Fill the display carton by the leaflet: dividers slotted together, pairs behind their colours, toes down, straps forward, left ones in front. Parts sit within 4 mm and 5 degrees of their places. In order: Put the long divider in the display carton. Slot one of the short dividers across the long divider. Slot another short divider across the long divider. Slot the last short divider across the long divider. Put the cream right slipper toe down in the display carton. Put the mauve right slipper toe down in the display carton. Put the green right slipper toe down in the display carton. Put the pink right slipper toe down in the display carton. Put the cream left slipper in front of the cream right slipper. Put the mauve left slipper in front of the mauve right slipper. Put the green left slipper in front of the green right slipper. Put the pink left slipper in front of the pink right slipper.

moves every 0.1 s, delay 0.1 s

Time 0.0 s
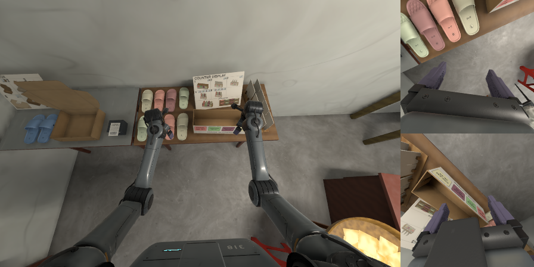C569 R558692334498600502446500416094e560646243 L443698325500600500585500447094e439647236 E498569

hold
E490498
E466494
E433488
E401482
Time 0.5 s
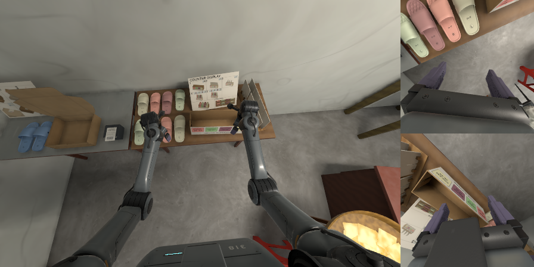C568 R546692340498600502457500410094e559646250 L433698317500600500591500458094e439647228 E491568

E381478
E376477
E388479
E415484
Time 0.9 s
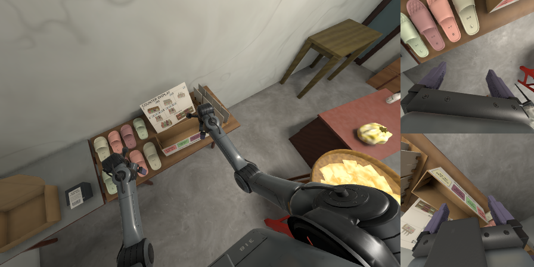C563 R488693348497600500506500400094e544648276 L401699273500600500600500508094e450649198 E461562

hold
hold
hold
hold
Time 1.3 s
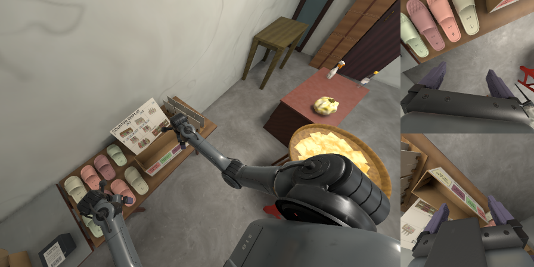C561 R469694344497600500523500403094e536648283 L395700256500600500597500525094e456649190 E452560

hold
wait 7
R511502507500497500460 L505503489502500501500
R523504514501493500460 L510506476504499503500
R537506520502489500460 L515508460505498505500
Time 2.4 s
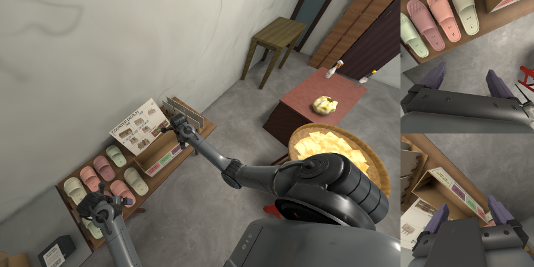C561 R472694347497600500527501404094e538649283 L397701252499600502597501525094e461652185 E451560

R545507527503485501500 L516504451506498507500
R550508531503481501500 L517498445505498509500
R551509531504479500460 L516491444504498510500
R551508531505477500469 L514484444503499510500
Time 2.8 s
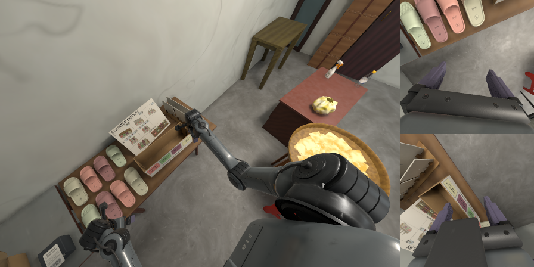C561 R492698358495600503550505413062e545651282 L404701231487599510595510528094e479656163 E451560

R551507532506476499500 L514479446502499510500
R550508532506474499500 L513475450501500510500
R550508531506473499500 L512472455500500510500
R548507530507472498500 L509476467499500508500
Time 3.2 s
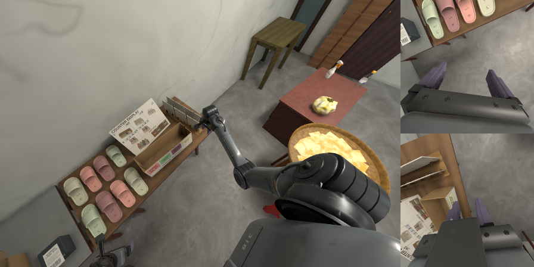C561 R514701372494599509578511439038e551652284 L410691208472595514593524529094e496651143 E451560

R547507530508472498500 L506484478499500505500
R545507530508473498500 L502492490
R545506529508473497500 L501498497500500501500
R545506529509473496500
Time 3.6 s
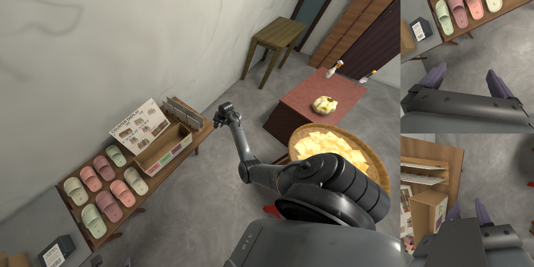C561 R535704385491598518597513478038e558650289 L412685199465593513591530529094e499648137 E451560

R546507529509473496500
R546507529509474495500
R547506530509475495500
R548507529508478495500
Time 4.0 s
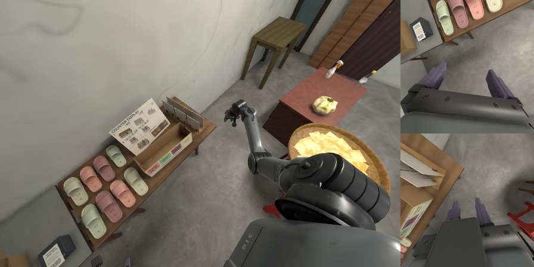C561 R555708398489596527598506520038e571646299 L412685199465593513591530529094e499648137 E451560

R545506528507483496500
R534505522504490498500
R522503514
R511501506 L499500500
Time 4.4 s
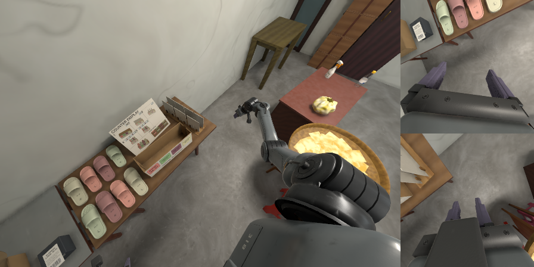C561 R572710409486594531591500541038e581638308 L412685199465593513591530529094e499648137 E451560

hold
hold
R499501500
hold
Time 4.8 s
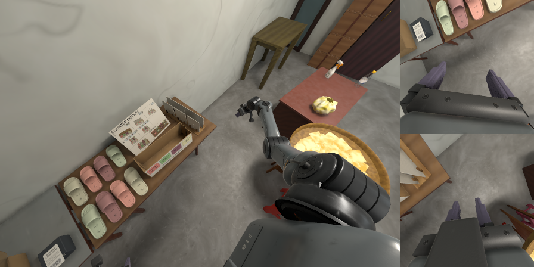C561 R574710410487594531591500540038e581637309 L412685199465593513591530529094e499648137 E451560

B500500501
B502496508
B505490520
B509483535
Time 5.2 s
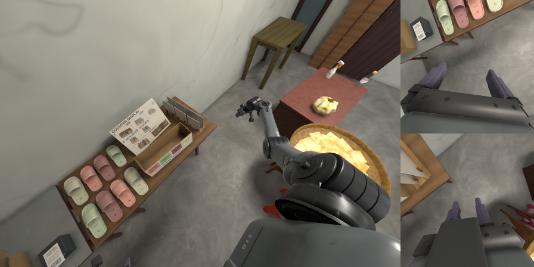C561 R574711410487594531592500540038e580637310 L412685199465593513591530529094e500648137 E451560

B513476547
B515471558
B517468566
B519466571
